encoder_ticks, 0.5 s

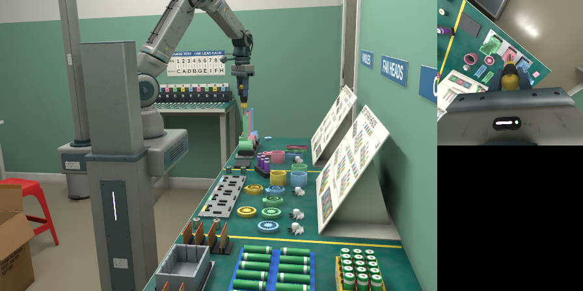R joints 52 30 25 97 -14 57 -154, 488 -290 1060, 0 1 -100, 75 66 0, 31. Torso joints 582. Base. Camera -1285 -549 1285, 95 20 -24, 20 -98 -4
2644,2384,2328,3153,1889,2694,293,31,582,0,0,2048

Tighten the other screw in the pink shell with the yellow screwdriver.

2649,2395,2334,3155,1879,2688,252,0,582,0,0,2048
